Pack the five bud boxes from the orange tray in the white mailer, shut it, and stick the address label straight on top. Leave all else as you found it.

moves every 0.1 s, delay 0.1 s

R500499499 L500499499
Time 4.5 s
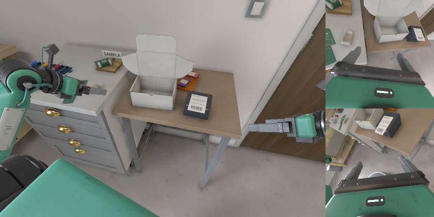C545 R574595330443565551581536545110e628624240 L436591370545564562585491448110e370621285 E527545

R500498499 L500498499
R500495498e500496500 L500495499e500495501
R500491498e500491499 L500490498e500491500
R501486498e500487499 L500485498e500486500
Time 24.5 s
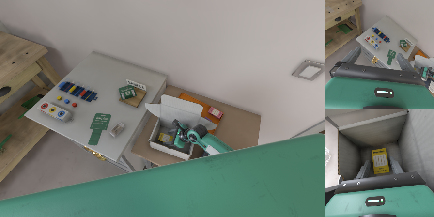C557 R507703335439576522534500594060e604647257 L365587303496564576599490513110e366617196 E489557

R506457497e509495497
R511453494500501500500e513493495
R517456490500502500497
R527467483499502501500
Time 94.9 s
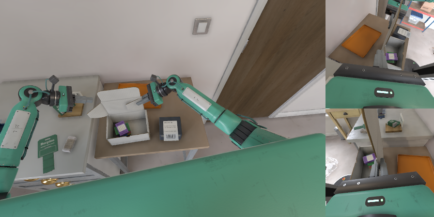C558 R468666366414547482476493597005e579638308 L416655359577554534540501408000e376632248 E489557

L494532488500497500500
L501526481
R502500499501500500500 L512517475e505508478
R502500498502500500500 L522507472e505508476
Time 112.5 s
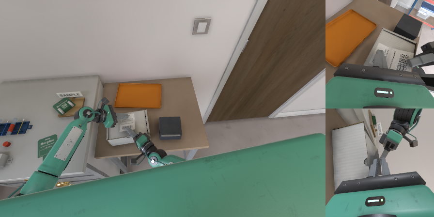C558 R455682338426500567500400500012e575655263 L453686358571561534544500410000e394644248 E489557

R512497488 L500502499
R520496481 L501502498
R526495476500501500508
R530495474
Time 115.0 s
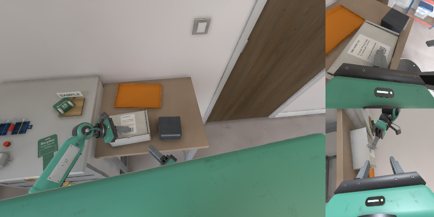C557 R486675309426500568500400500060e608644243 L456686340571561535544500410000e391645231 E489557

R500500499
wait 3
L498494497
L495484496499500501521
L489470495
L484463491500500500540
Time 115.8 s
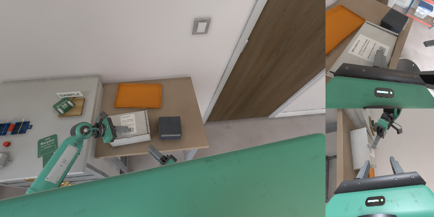C557 R486675309426500568500400500060e608644242 L454682338571562534544500410010e388643230 E489557

L478461488
L475463487500500500520e478485488
L473464487
L475466487
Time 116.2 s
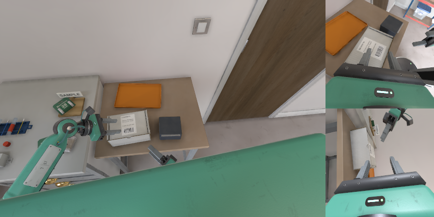C557 R486675309426500568500400500060e608644242 L445666334571562535544500410060e378637225 E489557

L480472489
L486479492
L493489495
hold
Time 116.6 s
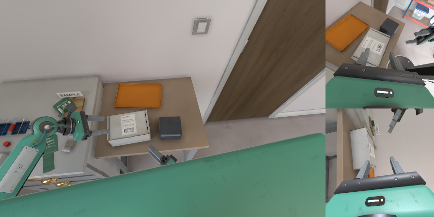C557 R486675309426500568500400500060e608644243 L437656330571562534544500410060e372631222 E489557

hold
hold
hold
hold
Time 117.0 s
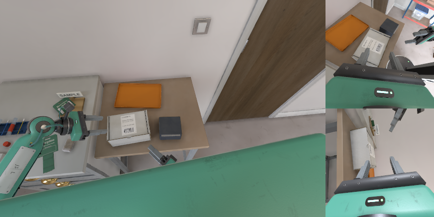C557 R486675309426500568500400500060e608644242 L436656330571562534544500410060e372631222 E489557

hold
hold
hold
hold
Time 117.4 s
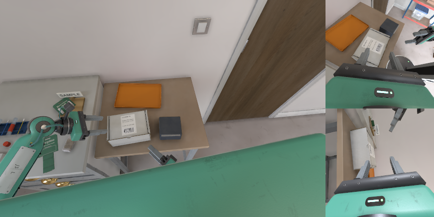C557 R486675309426500568500400500060e608644242 L436656330571562534544500410060e372631222 E489557

done
